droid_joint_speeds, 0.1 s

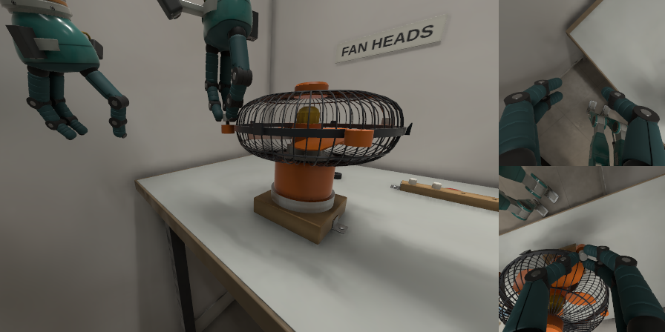R joints 130 23 -77 79 106 -90 39, 441 125 177, 1 3 -100, 70 71 2, 4, tips 0 -12 145, 12 11 146, -12 8 146. L joints 107 110 -74 134 -87 80 -24, 405 358 149, 26 10 -96, 27 -96 -2, 58, tips 0 38 146, 12 -37 147, -12 -37 146. Torso joints 409. Base. Head 15 16. Camera 189 24 165, 93 25 -27, 26 -97 0

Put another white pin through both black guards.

[0.15, -0.34, 0.01, -0.78, 0.23, -0.49, -0.37, 0.87, 0.000, -0.045, 0.001, 0.000, 0.037, 0.000, 0.000, 0.059, -0.001, 0.00, 0.00, 0.00, 0.00, 0.00, 0.00, 0.00, 0.54, 0.000, 0.000, 0.000, 0.000, 0.000, 0.000, 0.000, 0.000, 0.000, 0.001, 0.000, 0.000, 0.00, 0.00, 0.00]
